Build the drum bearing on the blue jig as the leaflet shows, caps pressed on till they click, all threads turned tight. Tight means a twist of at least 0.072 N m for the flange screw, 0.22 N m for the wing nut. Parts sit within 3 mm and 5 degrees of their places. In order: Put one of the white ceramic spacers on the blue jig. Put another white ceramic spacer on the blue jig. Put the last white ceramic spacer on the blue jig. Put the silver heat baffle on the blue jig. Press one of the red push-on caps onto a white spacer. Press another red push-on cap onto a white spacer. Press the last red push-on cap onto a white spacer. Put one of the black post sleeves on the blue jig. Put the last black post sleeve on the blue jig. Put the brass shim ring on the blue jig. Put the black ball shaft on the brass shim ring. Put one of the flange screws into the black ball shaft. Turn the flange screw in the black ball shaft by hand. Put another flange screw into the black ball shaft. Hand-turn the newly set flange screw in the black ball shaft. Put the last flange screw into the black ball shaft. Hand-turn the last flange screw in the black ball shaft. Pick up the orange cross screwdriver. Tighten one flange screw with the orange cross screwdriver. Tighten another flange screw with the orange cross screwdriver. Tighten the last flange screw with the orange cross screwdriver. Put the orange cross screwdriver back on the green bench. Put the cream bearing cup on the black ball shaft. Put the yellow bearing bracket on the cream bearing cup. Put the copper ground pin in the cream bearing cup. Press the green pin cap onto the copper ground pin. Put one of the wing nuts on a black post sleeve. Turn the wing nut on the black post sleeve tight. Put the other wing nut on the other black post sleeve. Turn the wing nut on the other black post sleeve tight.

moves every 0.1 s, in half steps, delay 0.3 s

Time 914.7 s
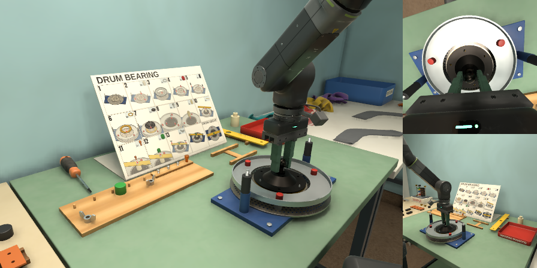C521 R554583406500600500418500443033e566453349

R432470526500486500485
R407488537500482500500
R394502543500480500500
R390512544500480500500
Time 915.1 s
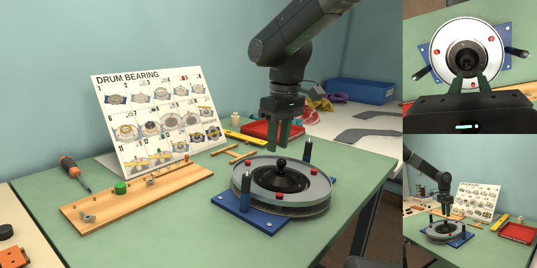C521 R548571408500600500420500439033e569450342

R390518542500480500500
R392524542500480502500
R392528542502480502500
R394534541502480502500
